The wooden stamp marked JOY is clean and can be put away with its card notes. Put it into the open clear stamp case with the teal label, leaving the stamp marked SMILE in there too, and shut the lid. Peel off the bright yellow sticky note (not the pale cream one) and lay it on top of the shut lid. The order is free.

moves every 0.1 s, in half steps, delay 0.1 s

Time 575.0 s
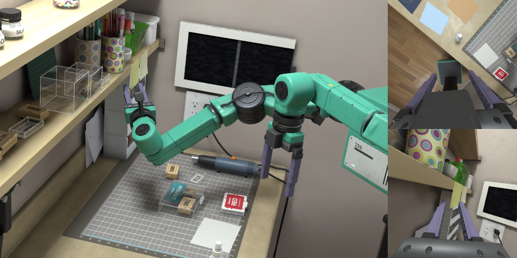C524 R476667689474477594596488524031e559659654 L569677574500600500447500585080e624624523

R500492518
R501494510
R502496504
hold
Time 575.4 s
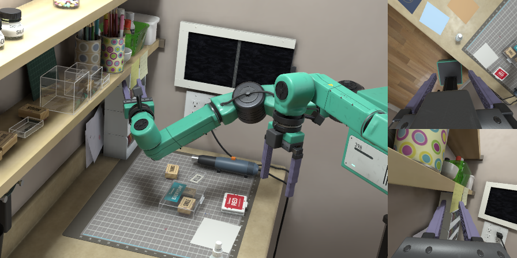C524 R475667692474477594596488524031e559659655 L570677574500600500447500585080e624624523

hold
R506496499500500500469
hold
hold
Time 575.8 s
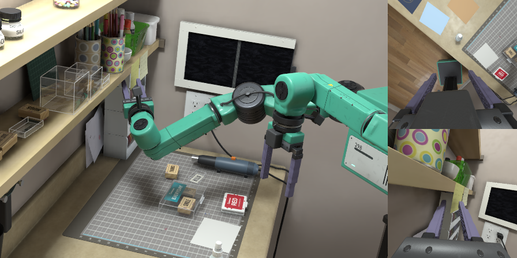C524 R475667693474477594596488524022e559659655 L569677573500600500447500585080e624624523

hold
hold
hold
hold
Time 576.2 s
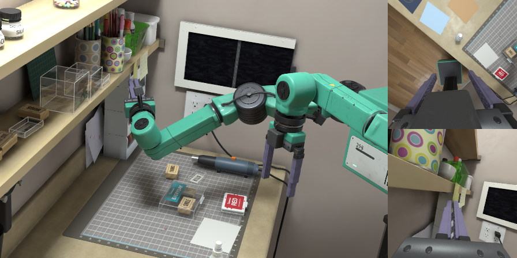C524 R477666692476477594597489522004e559660654 L570677573500600500447500585080e624624523

hold
hold
R498502500
R502502498
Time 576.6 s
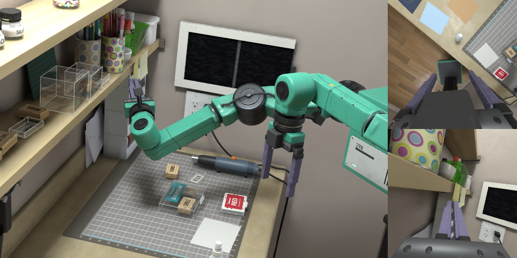C524 R477666692477477594597489521004e559660654 L570677573500600500447500585080e624625523

R513500495e501478530
R521500490
R525500489
R528502487
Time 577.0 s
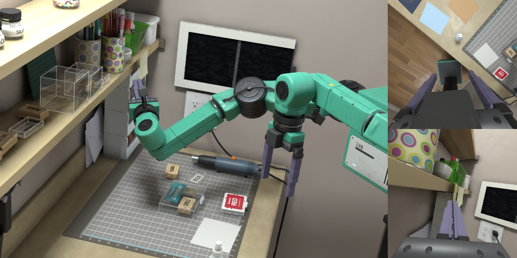C524 R480666692476477594597489522001e560656659 L570677574500600500447500585080e624624523

R526504485499496494500
R526508487495496489500
R521516488490494485500
R517524488486492478500
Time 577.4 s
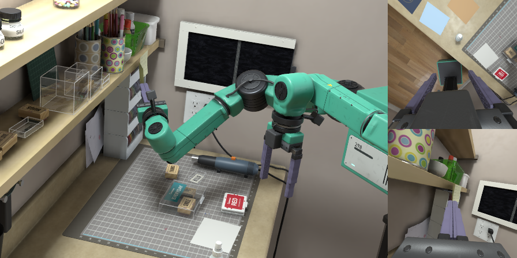C524 R485668688472481594595484525000e563653668 L569678573501600500447500585080e624624523

R513532487485492474500
R508536485481492472500
R506536483481492472500
R508536483481490472500
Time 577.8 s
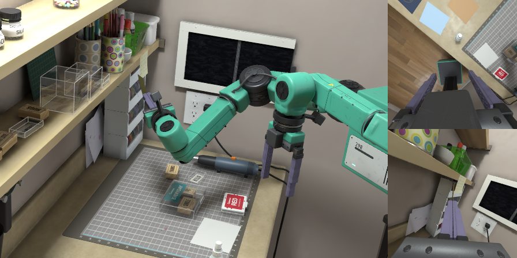C524 R487676685464500593589470534000e565652673 L570677574500600500447500585080e624624523

R508536483481490472500
R510536485481492472500
R512536483479492471500
R512536481479490471500
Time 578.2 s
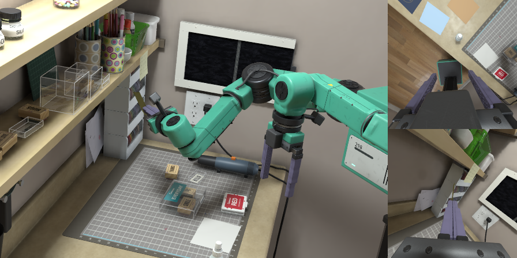C524 R488684682460519590580459544000e566651675 L570677574500600500447500585080e624624523

R518536480481490472500
R531538477481492472500
R543536475481492472500
R551536474481492472500
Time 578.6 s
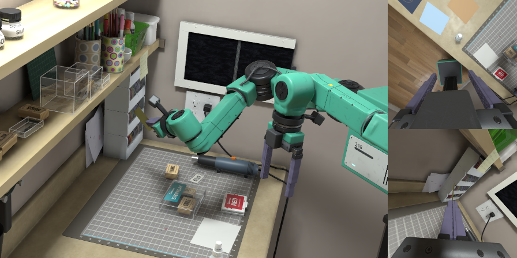C524 R493693677461543581564450558000e570650680 L569677573500600500447500585080e624624523

R557536472479492471500
R560536470479492471500
R560536468481492470500
R560536468481492470500
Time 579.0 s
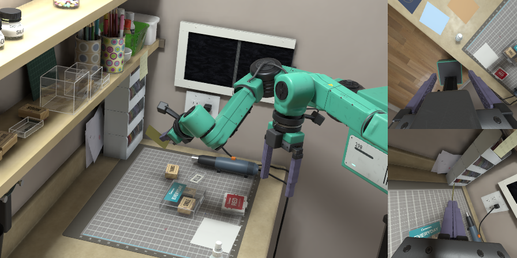C524 R504701672465560572551447568000e573650683 L570677573500600500447500585080e624624523

R560534470481492472500
R560534470481492472500
R558532470481492472500
R553530472483492474500
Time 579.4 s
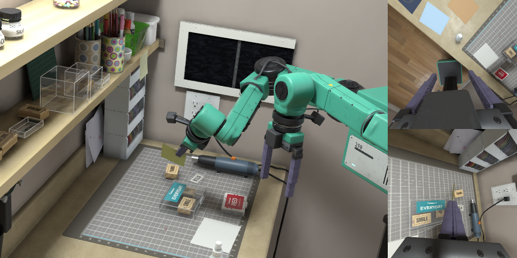C524 R518710664477578559532449580000e576649687 L570677573500600500447500585080e624624523

R542522481486494480500
R528514487491498487500
R515506494495500493500
R506500497498500498500
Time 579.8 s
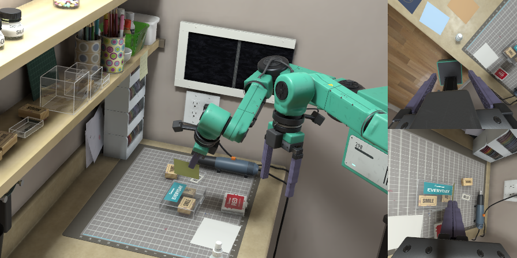C524 R525715660486585551522453585000e578649689 L570677574500600500447500585080e624624523

hold
hold
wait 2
R500498500
hold
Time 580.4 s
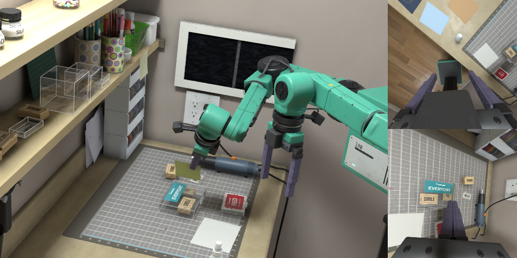C524 R525715660486585550522453586000e578649689 L570677573500600500447500585080e624624523

hold
hold
R504504500
R504512502
R504522504
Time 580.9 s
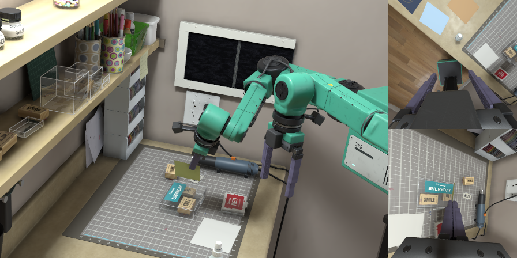C524 R525715660486585550522453585000e578649688 L570677573500600500447500585080e624624523

R504530504
R506528505
R504522502
R504514500
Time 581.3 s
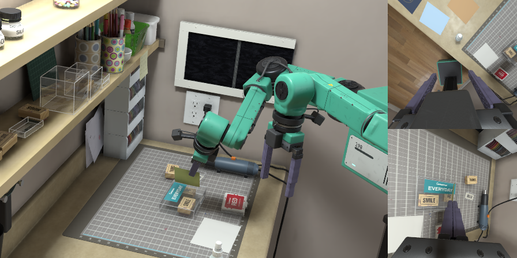C524 R525722661486585551522453585000e577650688 L569677573500600500447500585080e624624523

R504506498500500500527
R502502498498500500500
R502502498496500502533
R502504498492500503500
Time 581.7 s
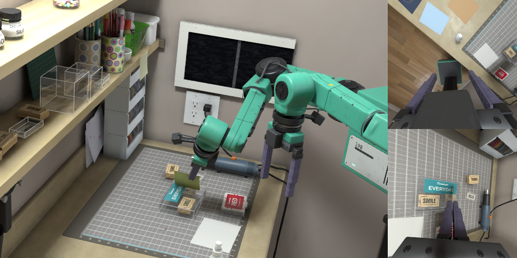C524 R526724661486585550522453586017e577650688 L570677573500600500447500585080e624624523

R500506496488500503500
R501508492479498506500
R501512490473500507503
R499516490469500509500
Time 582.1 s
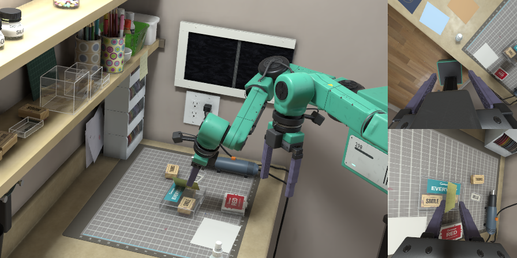C524 R525725660484590541523463590033e580650691 L569677573500600500447500585080e624624523

R499518488467500508500
R500520486467500508500e536502522
R500522484469500509500e532504518
R498520484471500507500e527502513
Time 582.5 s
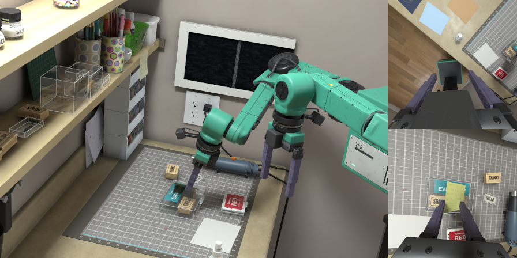C524 R525730658478596519525486596036e588649696 L570677574500600500447500585080e624625523

R498518484475498505500e515500506
R500520486485500504500e506500503
R500518486494500503500e496500498
R499512490e492504495
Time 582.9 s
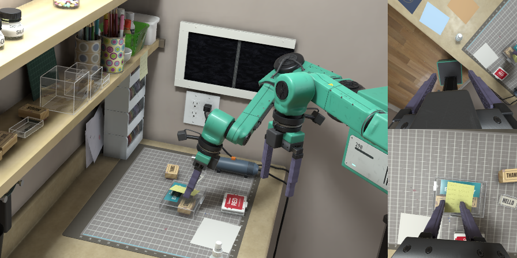C524 R524735654474597503525504597036e592649698 L570677574500600500447500585080e624624523

R501504492
hold
hold
hold
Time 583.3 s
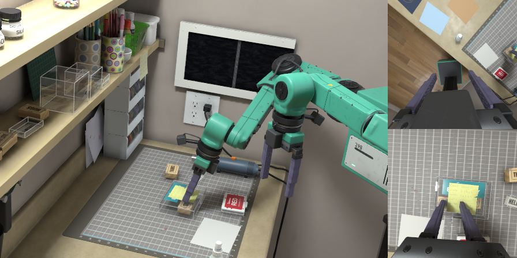C524 R523736653474596502525505597036e591650697 L570677574500600500447500585080e624625523

hold
R502490498498500500512
R502478496498500500520
R503456492
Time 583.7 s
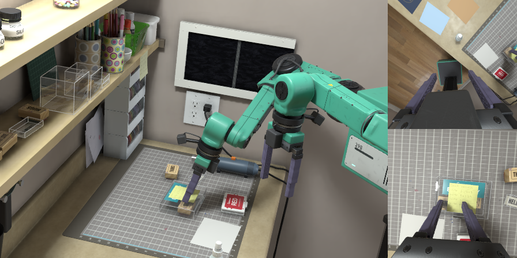C524 R523735653474596501525505597056e591650698 L569677573500600500447500585080e624625523

R505436489500500500504
R509422489
R511422491
R509438493
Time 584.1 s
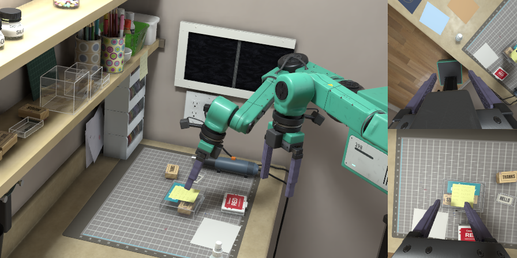C524 R524721650473596501525506597060e594649699 L570677573500600500447500585080e624625523

R505460494
R502480498
R502492498
hold
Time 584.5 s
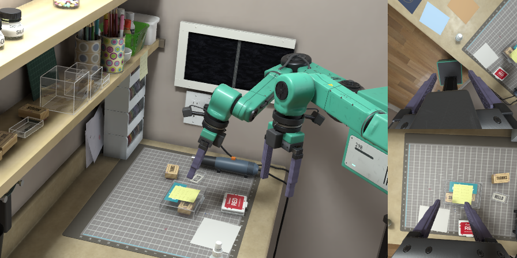C524 R525714650474596501525506597060e595648700 L569677573500600500447500585080e624625523

hold
R504498500
hold
hold
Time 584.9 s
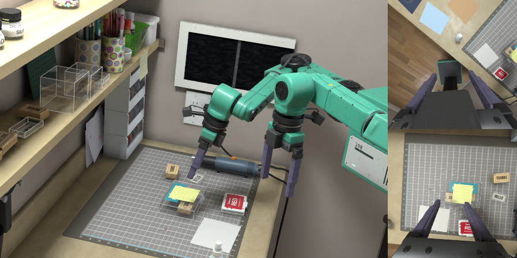C524 R525714650474597501525506597060e595648700 L570677573500600500447500585080e624625523

hold
hold
hold
hold
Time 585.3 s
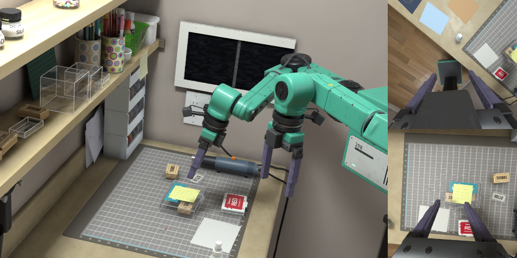C524 R525714650474597501525506597060e595648700 L569677573500600500447500585080e624625523

done
